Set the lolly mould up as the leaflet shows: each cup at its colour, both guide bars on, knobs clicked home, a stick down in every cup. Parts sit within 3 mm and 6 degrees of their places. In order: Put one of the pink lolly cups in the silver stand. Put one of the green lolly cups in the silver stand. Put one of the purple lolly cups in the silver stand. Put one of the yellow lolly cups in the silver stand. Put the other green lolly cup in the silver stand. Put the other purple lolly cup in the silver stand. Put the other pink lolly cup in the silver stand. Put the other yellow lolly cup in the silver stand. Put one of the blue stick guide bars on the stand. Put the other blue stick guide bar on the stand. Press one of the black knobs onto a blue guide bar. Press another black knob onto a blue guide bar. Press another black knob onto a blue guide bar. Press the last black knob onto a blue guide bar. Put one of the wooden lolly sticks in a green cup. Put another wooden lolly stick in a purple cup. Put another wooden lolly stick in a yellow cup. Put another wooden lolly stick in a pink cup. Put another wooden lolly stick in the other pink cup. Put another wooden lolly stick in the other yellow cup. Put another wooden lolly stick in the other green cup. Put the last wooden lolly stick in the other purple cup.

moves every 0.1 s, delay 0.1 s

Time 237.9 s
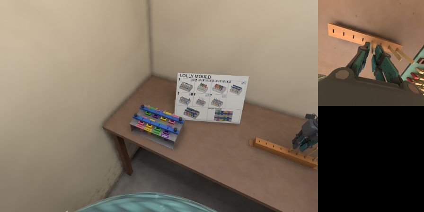C545 R671663351500600500589500454016e674538252

R499500500500500500500
hold
hold
hold
R500493500
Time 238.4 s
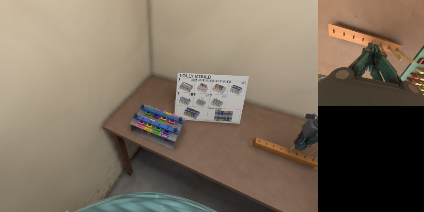C545 R671663351500600500589500454001e675538251

R500486500
R499477500
R498471500
R496470501
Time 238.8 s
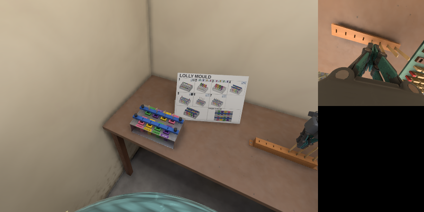C545 R671655351500600501589500454001e674534248

R492473502
R476476505
R459478509
R449483511
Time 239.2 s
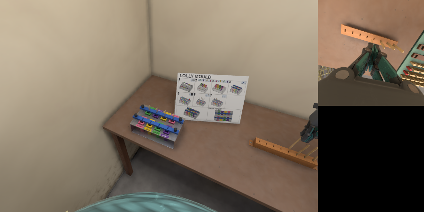C545 R663644353500600501589500454001e671528248

R447487511
R446491511500499500500
R447493511
R447493512
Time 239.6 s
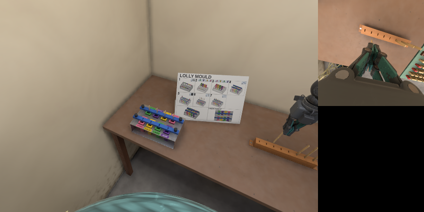C545 R640639358501600500589499454001e665520258

R445493512
R445493512
R446493511
R446493511500499501500
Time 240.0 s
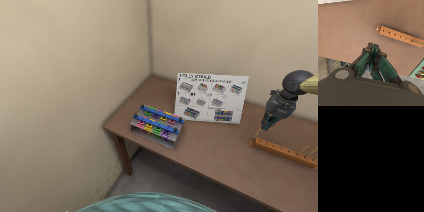C545 R617636363501600500589499454001e656514271

R447494511
R446494512
R446493511
R446493511
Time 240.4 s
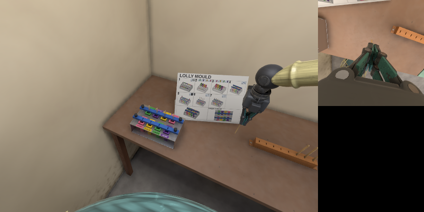C545 R593633368501600500589499455001e645509284

R446493511501499500500
R446494511
R446494511
R447494511
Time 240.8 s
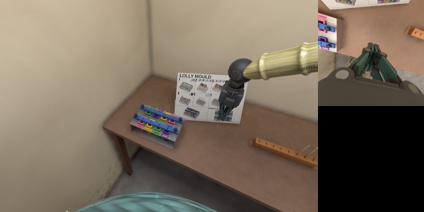C545 R569630373502600501590499456001e630505297

R447493511
R447493511
R447494511
R446495511
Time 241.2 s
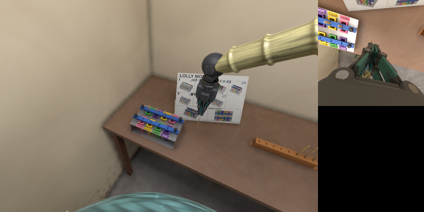C545 R548628377502600501590499456001e618503306

R446496512501499501500e460498522
R446498511
R446499511
R447500511
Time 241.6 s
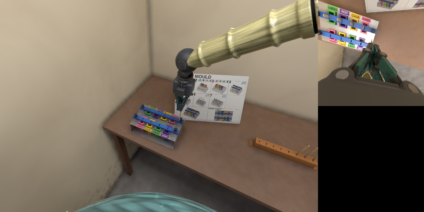C545 R522626383501600501590499457001e596503318

R447500512
R448501511500499500500
R450502510
R454503509
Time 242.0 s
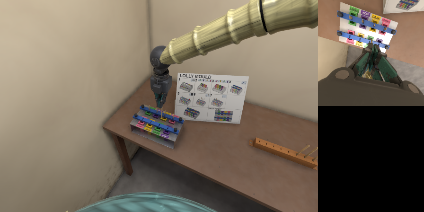C545 R498627388502600501590499457001e578507326

R460504508
R467506507
R472508506
R480510504
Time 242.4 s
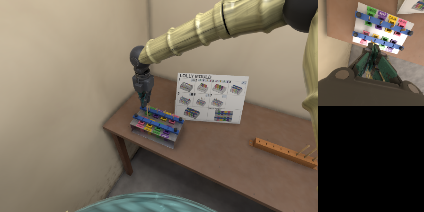C545 R483629391502600501590499457001e568511330

R487511503501500500500
R494510501
R498507500
hold
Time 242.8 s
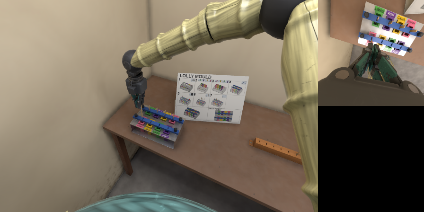C545 R477634392502600502590499457001e562515333

R500501500
hold
hold
R501501500501500500500
R502503500502500499500
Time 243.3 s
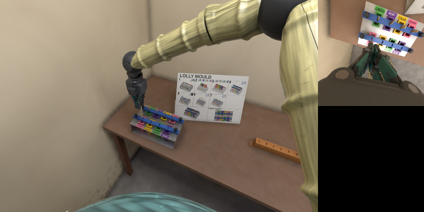C545 R476634392502600502590499457001e562515333

R501506500502500499500
R500509500
R500511500
R500512500
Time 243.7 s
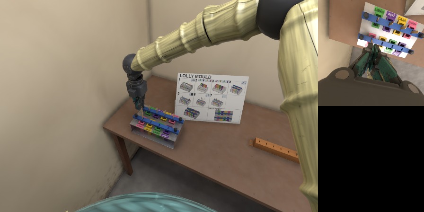C545 R477637393503600504590499457001e561516334

R500518500e494507504
R500525500
R500531500
R500533501
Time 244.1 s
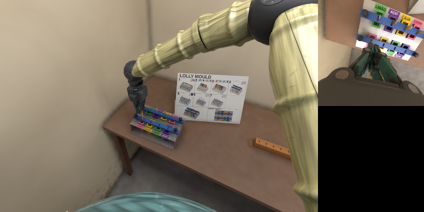C545 R477647393503600504590499457001e558521336

R500529500e500522509
R500524500e507524509
R500517500e506518507
R501513500
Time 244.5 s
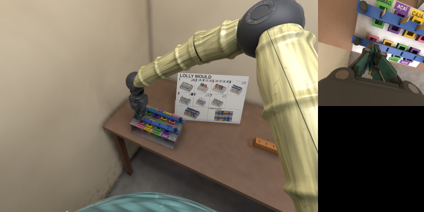C545 R477659393502600504591499457001e559531340

R500507499
hold
hold
hold
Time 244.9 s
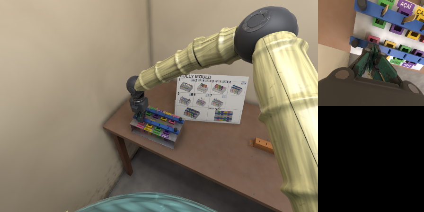C545 R477661393503600504591499458001e559532341

R500500500500500500510
R500501500500500500509
hold
hold
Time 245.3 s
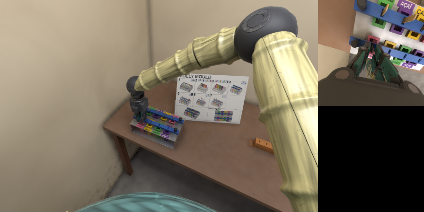C545 R477662393503600504591499458015e559532340

R500493500
R500482500
R503472499
R508467497
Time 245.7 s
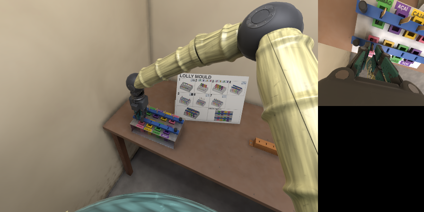C545 R478655392503600504591499457015e561528339

R521469495
R538480491
R549489489
R552495488
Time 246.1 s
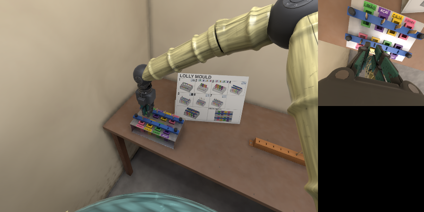C545 R492645389502600505591500458015e575519333

R551497488e540487484
R552499488499501500500e540489483
R553499488e541492483
R553500488499500500500e541494482
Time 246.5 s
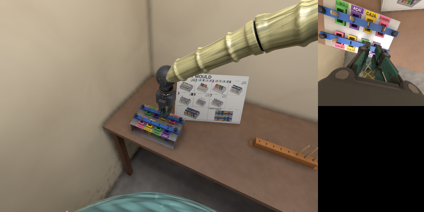C545 R513644384502600504590500457015e588514328

R553501488499500500503e540495480
R551500488e539496479
R552500488e539496478
R552500488499501500500e538497477
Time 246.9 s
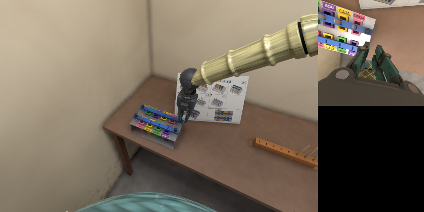C545 R536644379501600504590500457018e607512319

R552500488
R552500487
R552501488
R552501488
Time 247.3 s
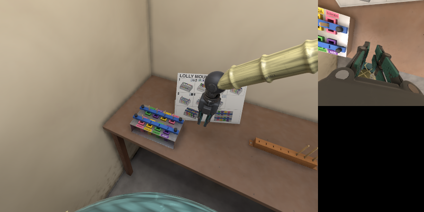C545 R562645373501600503590501456018e628512305

R552500488
R552500488499500500500
R552500487
R552500488
